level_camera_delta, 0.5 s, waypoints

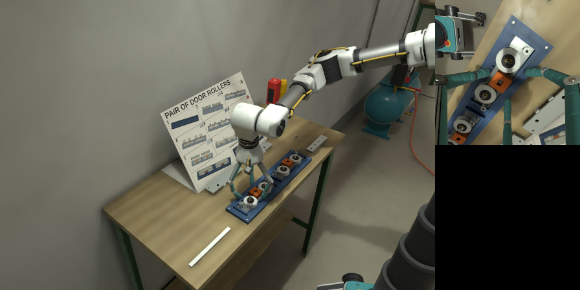R 103 766 779, 9 99 5, -80 4 60, 71, tips 0 -43 199, 37 22 199, -34 20 199. Base. Camera 801, -1 60 80, 100 1 0

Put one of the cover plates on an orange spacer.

R498487502500503500495t500504500i497498500m500500500 B500500500
